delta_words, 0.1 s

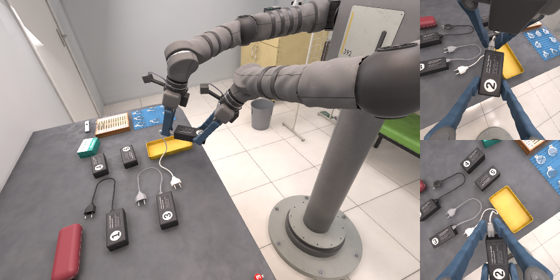R -178 410 603, -35 94 2, 11 2 99, 16. L -62 432 593, -63 77 12, 18 0 98, 49. Camera 562, -4 61 79, 100 7 0

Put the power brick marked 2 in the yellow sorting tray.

R right 7 down 1 near 1 tipaway 0 close 16 L up 1 tipaway 0 close 10
